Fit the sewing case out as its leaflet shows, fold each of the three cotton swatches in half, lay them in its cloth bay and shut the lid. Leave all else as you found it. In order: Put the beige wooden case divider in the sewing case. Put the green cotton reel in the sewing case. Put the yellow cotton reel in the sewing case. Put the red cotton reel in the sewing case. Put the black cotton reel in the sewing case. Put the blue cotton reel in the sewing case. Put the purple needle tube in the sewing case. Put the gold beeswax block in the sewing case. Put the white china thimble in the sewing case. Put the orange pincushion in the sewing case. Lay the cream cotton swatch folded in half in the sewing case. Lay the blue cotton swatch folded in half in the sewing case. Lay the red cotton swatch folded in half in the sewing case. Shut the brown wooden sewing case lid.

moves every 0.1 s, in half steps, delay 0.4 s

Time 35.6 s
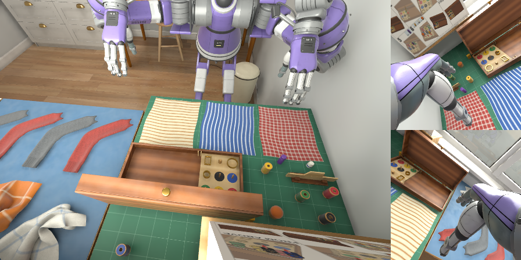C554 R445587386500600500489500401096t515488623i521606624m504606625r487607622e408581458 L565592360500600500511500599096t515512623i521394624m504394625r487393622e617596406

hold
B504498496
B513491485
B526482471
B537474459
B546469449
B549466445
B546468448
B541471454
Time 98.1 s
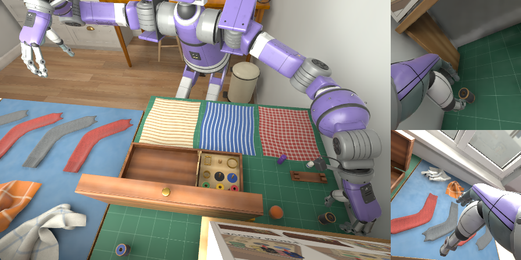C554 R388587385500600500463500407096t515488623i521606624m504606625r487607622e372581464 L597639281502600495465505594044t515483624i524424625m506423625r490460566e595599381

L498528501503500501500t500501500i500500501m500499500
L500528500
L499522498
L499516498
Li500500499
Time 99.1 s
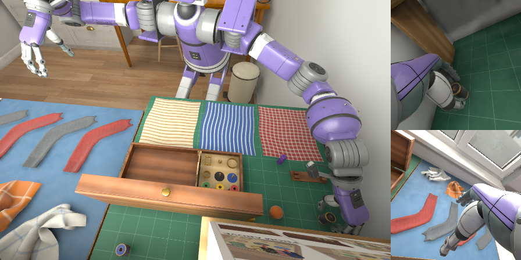C554 R388587385500600500463500407096t515488623i521606624m504606625r487607622e372581464 L596648280502600497465504593041t515481624i523425625m506424625r490460566e594602380

Lt500496500
Lt500496500i500504500m500504500
Lt500497500i500504500m500504500
Lt500497500m500504500
Lt500497500i500504500m500504500
Lt500497500i500504500m500504500
Lt500497500m500504500
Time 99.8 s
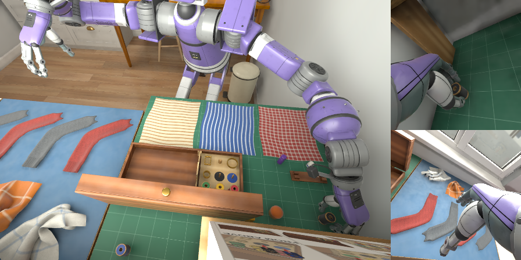C554 R388587385500600500463500407096t515488623i521606624m504606625r487607622e372581464 L596648280502600497465504593032t515477624i524430625m506430625r490460566e594602380

Lt500496500i500504500m500504500
Lt499501500i500504500m500501500
Lt499500500i500499500
Lt500493498i500501499m500503499
Lt501485497i499503499m500505498r500500497
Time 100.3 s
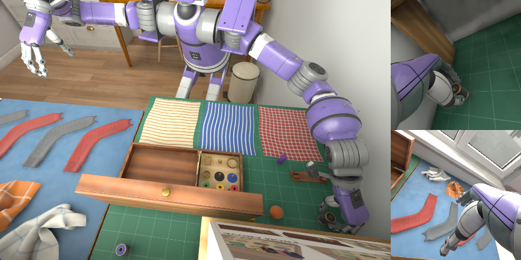C554 R388587385500600500463500407096t515488623i521606624m504606625r487607622e372581464 L596648280502600497465504593023t516473624i524435625m506435625r490460566e594602380

Lt502482495i499507498m500508497
Li499508498r500500497
Li499509498m500509497r500500497
hold
Lr500500497
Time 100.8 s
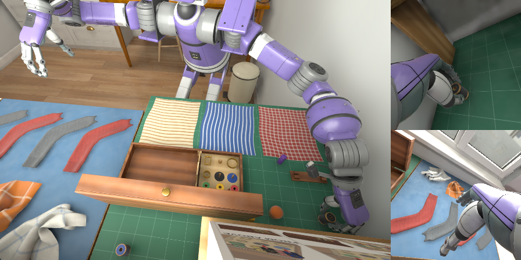C554 R388587385500600500463500407096t515488623i521606624m504606625r487607622e372581464 L596648280502600497465504593020t515471624i523436625m506435625r490460564e594602380

L500496500r500500497
L499480503
L496462505500504500500r500499497
L482448516500512500500
L466446529500522500500
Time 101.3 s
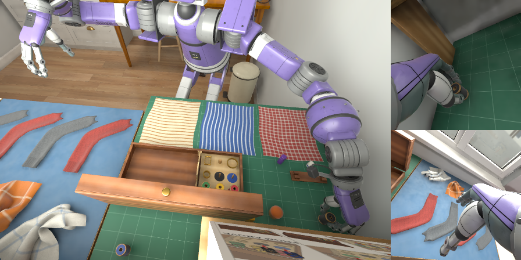C554 R388587385500600500463500407096t515488623i521606624m504606625r487607622e372581464 L596647280502600497465504593020t515471624i524437625m506436625r490459559e594602380

L451458539501528502500r500499499
L442474542501532502500
L437484543503536501500
L438488540503536501500
L438492537501536502500
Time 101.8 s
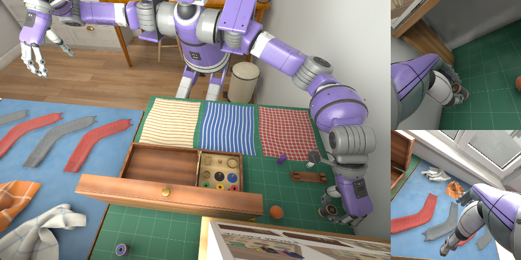C554 R388587385500600500463500407096t515488623i521606624m504606625r487607622e372581464 L590636286501600496478504597020t515471624i524437625m506436625r490458556e599598385

L439496535501534502500
L441496534501536502500
L442496532501536502500
L444496531500536500500
L443498530500536500500
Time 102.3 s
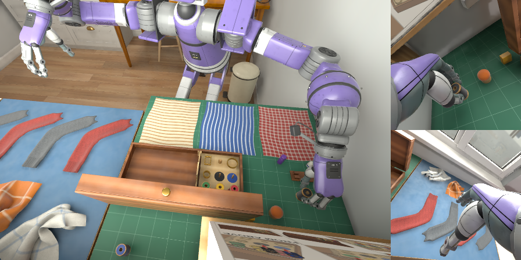C554 R388587385500600500463500407096t515488623i521606624m504606625r487607622e372581464 L574633296500600496509504600020t515471624i524437625m506436625r490458556e604594391

L444498527501534502500
L444498527501534502500
L443498525501534502500
L443498523501534502500e491502487
L441498519500534500500
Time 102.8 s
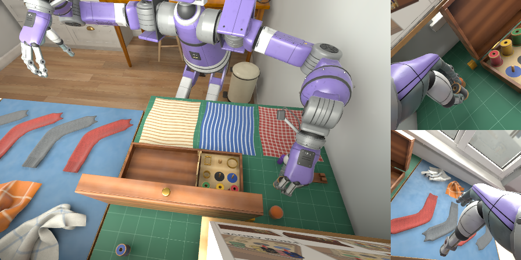C554 R388587385500600500463500407096t515488623i521606624m504606625r487607622e372581464 L559632304499600496540504592020t515471624i524437625m506436625r490458556e605593392

L439500516500534500500
L438502514500536500500
L439500513501534502500
L438500514501534502500
L437502512500534500500
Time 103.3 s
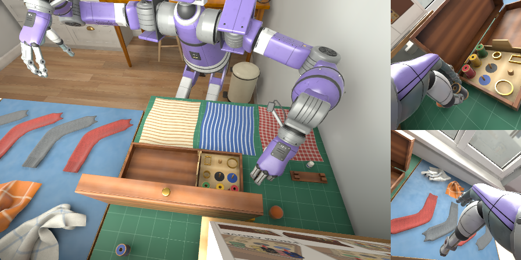C554 R388587385500600500463500407096t515488623i521606624m504606625r487607622e372581464 L543632310498600497567503574020t515471624i524437625m506436625r490458556e602595389

L438504511500532500500
L442506509500528500500
L454512506500522500500
L466516503500514500500
L481512500t503485496r500499500
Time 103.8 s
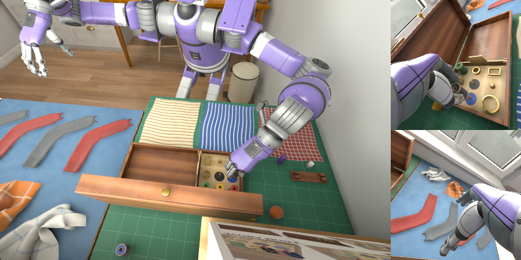C554 R388587385500600500463500407096t515488623i521606624m504606625r487607622e372581464 L527632313497600498586504550020t515471624i524437625m506436625r490458556e595601381

L494504502500502500500
L500500500
hold
hold
L500500500501500502500
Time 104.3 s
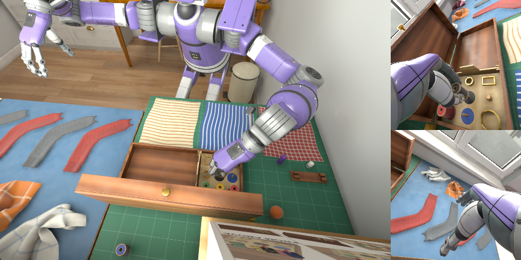C554 R388587385500600500463500407096t515488623i521606624m504606625r487607622e372581464 L519635314497600498591503540020t516471624i524437625m506436625r490457556e590604377

L498502501502500503500
L498506501
L500508500
L500508500t500484496
L500508500
L500508500
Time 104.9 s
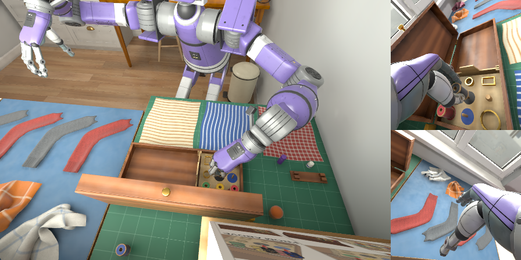C554 R388587385500600500463500407096t515488623i521606624m504606625r487607622e372581464 L519635314496600499592504540020t517472624i524437625m506436625r490457556e590604377

L500508500
hold
hold
hold
L500506500
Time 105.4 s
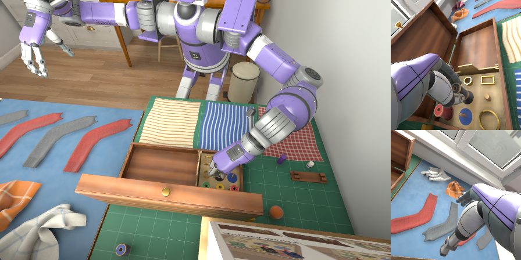C554 R388587385500600500463500407096t515488623i521606624m504606625r487607622e372581464 L519637314496600499592504540020t516472624i524437625m506436625r490457556e590605377

L500512500
L500514500
L500512500
L500512500
L500510500
L500510500
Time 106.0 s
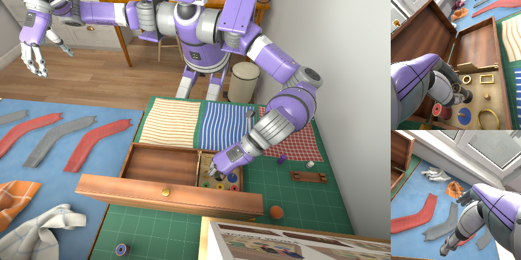C554 R388587385500600500463500407096t515488623i521606624m504606625r487607622e372581464 L519639314496600499591504540020t516472624i524437625m506436625r490457556e590605378

L500510500
L500508500
L500506500
hold
hold
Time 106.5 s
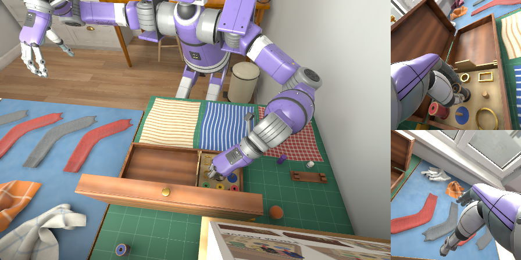C554 R388587385500600500463500407096t515488623i521606624m504606625r487607622e372581464 L519642314496600499592504540020t516472624i524437625m506436625r490457556e590606378

L500502500t501492498i499504499m500504499
L500500500t499500500i500500501m500501500
Lt500501500i500499500m500499500
Lt500501500i500498500m500498500
Lt500502500m500498500
Lt500502500i500497500m500497500
Lt500506500i500493500m500493500r500502504
Lr500501505
Lt499503500i500495500r500501505
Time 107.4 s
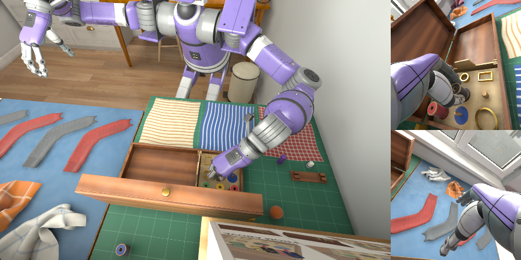C554 R388587385500600500463500407096t515488623i521606624m504606625r487607622e372581464 L519642314496600499592504540024t516474625i524435626m507434625r490457556e590606378

Lr500501505
L500496500r500501505
L500484500r500501504
L500470500499500498500
L498452501
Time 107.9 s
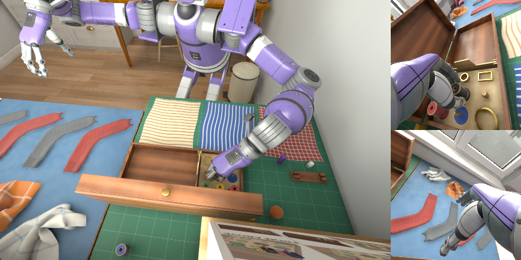C554 R388587385500600500463500407096t515488623i521606624m504606625r487607622e372581464 L519642314496600499592504540037t515479625i524428626m507427625r490458561e590606378

L495442503499498498500
L481442508499492498500
L469450511500488500500e489482486
L466464510500488500500
L476480506500492500500
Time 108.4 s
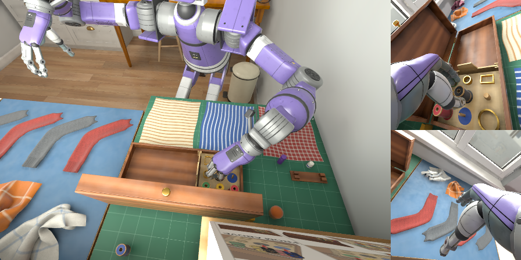C554 R388587385500600500463500407096t515488623i521606624m504606625r487607622e372581464 L519635314496600499591504540037t515479625i524427626m507427626r490460566e590604377

L486492504500496500500
hold
hold
hold
hold
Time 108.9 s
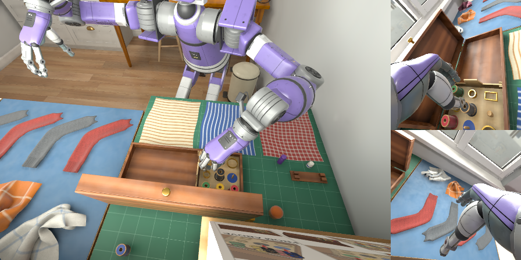C554 R388587385500600500463500407096t515488623i521606624m504606625r487607622e372581464 L512625316497600498588503548037t515479625i524427626m507427626r490460566e587601374

Ri501500500r500492501
Ri502500500m501500500r500462496
Rm502500500r502437471
Ri502500500m502500500r502446450
Rr503472453
Rr501495472
Rr500500491
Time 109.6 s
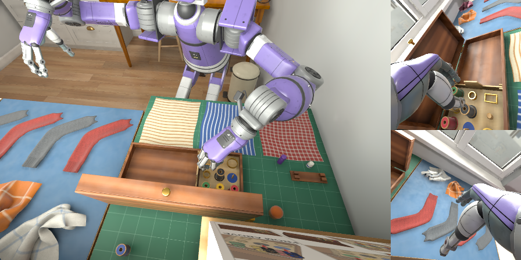C554 R388587385500600500463500407096t515488623i523605624m505606625r487567616e372581464 L512625316497600498588504548037t515479625i524427626m507427626r490460566e587601374

Rr500501496
hold
R503502501501500497500
R509504499500502493500
R516506499500502486500
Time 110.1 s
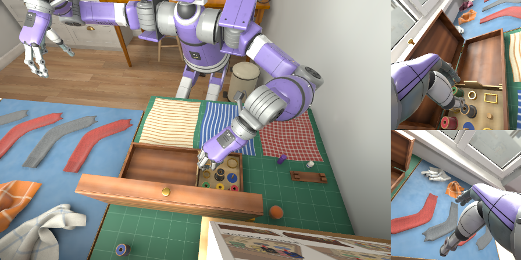C554 R388587385500600500463500407096t515488623i524605624m506606625r490540567e372581464 L512625316497600498588504548037t515479625i524427626m507427626r490460566e587601374

R523508499499502479500
R529510500500504474500
R535510503501506468500e499498510
R543508503502508463500e498498516
R548506505504510455500e498498516
R553504504507512448500
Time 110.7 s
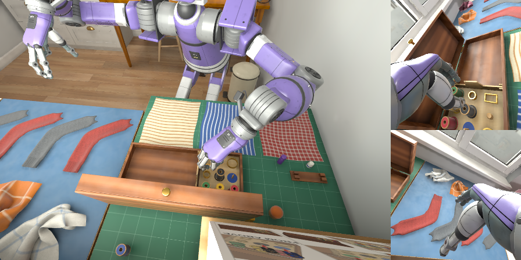C554 R393589385512599500462504408096t515488623i524605624m506606625r490541567e371582465 L512625316497600498588504548037t515479625i524427626m507427626r490460566e587601374

R556496506508514442500
R560490509512518437500
R561482510517520430500e499504520
R560474511522524424500e500500522
R557462511526526419500e501502523
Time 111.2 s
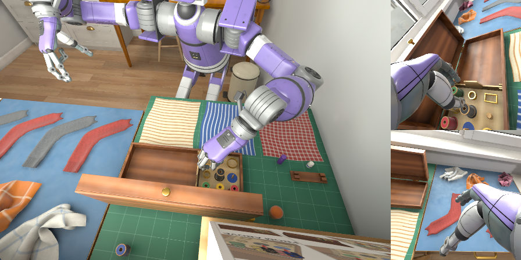C554 R407590386549587501459524412096t515488623i524605624m506606625r490541567e371583468 L512625316497600498588504548037t515479625i524427626m507427626r490460566e587602374

R550452508533528414500e500506522
R539442506541530409500e500502522
R527434501546530406500
R512426497552530404500
R496426493559526400500
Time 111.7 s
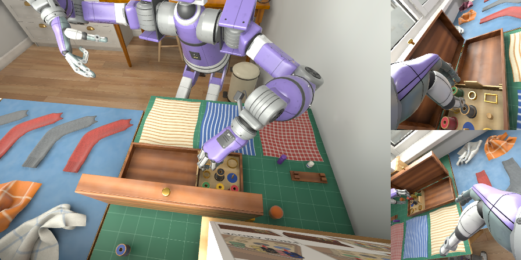C554 R424581388592539497471563428096t515488623i524605624m506606625r490541567e371584473 L512625316497600498588504548037t515479625i524427626m507427626r490460566e587601374

R477424486565526394500
R459430481569522393500
R443436478571518389500
R423442473573516384500
R407450470569514386500
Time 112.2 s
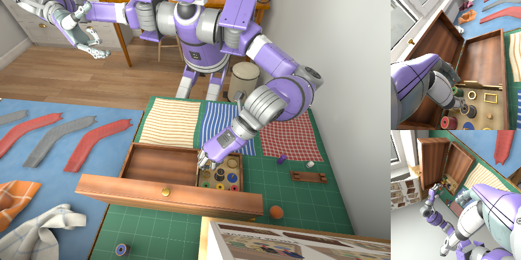C554 R428560387587462470529590469096t515488623i524605624m506606625r490541567e372585479 L512625316497600498588504548037t515479625i524427626m507427626r490460566e587602374

R391460468565512384500
R378472469560514380500
R370488472555514379500
R372508478552512381500
R377528487550508382500
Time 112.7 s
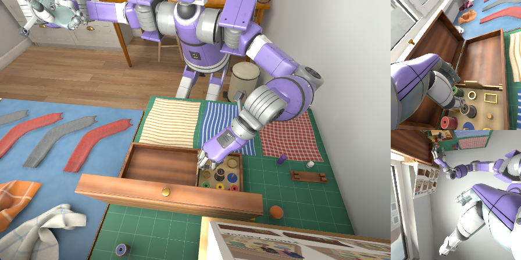C554 R407543378522439424595530503096t515488623i524605624m506606625r490541567e373586486 L512625316497600498588504548037t515479625i524427626m507427626r490460566e587602374

R387546495548506379500
R398558501544506381500
R404570507543510386500
R411576513542514404500e504500517
R417576518546518427500e501502509
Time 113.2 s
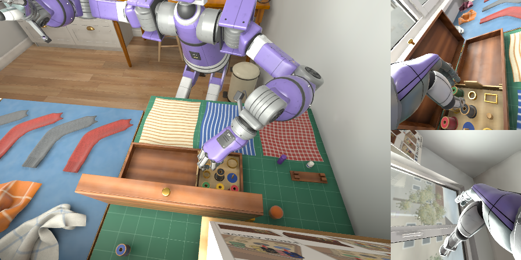C554 R372547372472493404571431484096t515488623i524605624m506606625r490541567e375585493 L512625316497600498588504548037t515479625i524427626m507427626r490460566e587602374

R424572526548518452500e499500503
R440560532548512474500e499498498
R453556538546504487500
R467546538544496495500
R480538539540488500500
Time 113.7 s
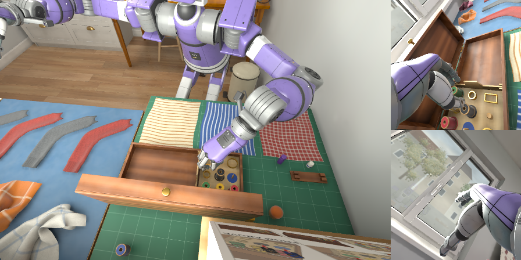C554 R349568375481553417493415447096t515488623i524605624m506606625r490541567e376584496 L512625316497600498588504548037t515479625i524427626m507427626r490460566e587602374

R490530540535482503500
R497526540531478504500
R504520540528476503500
R508514538523474502500
R511508536517474501500
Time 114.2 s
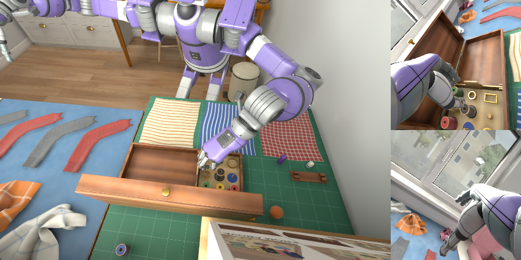C554 R340582385487582444489442419096t515488623i524605624m506606625r490541567e375584494 L512625316497600498588504548037t515479625i524427626m507427626r490460566e587602374

R512506533513474501500
R514504529511476502500
R514502525508478502500
R511500521506480501500
R508500519504484500500
